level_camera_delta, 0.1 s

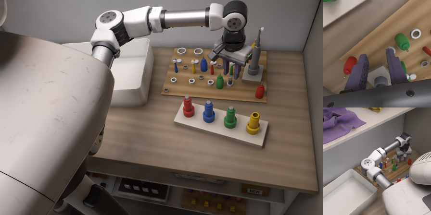R 137 672 646, 1 100 -1, -77 1 64, 30. Base. Camera 800, -12 78 61, 99 16 0

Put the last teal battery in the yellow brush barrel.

R506512540501511500500 B500500500
